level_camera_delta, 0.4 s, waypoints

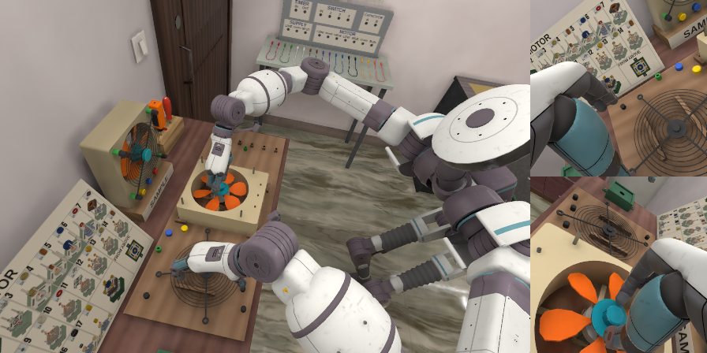R -71 759 632, 0 100 1, -30 1 -95, 19, tips 21 31 153, 23 86 154, 9 54 93. L -52 679 275, 0 100 0, 98 0 -18, 119, tips 22 14 152, 30 -130 154, 6 -130 154. Base. Camera 1697, 8 74 66, 99 -11 0

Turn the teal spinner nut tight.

R500500499499415499501t499499500i500500500m500501500 L500500499
